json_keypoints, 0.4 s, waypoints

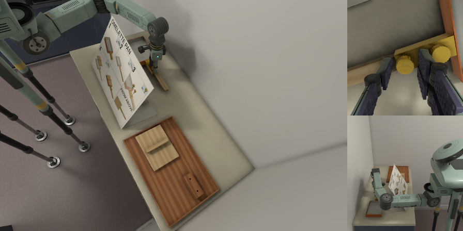R 678 -279 56, 0 0 -100, 42 91 0, 36. Base. Camera 262 -801 824, 38 26 -89, 79 -59 17
{"arm": {"points": [677.5, -279.5, 175.8, 666.0, -304.8, 55.7, 689.5, -253.9, 55.8]}, "base": [0.0, 0.0, 0.000]}

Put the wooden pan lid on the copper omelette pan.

{"arm": {"points": [721.1, -309.4, 315.3, 707.1, -333.7, 195.3, 735.3, -285.3, 195.3]}}
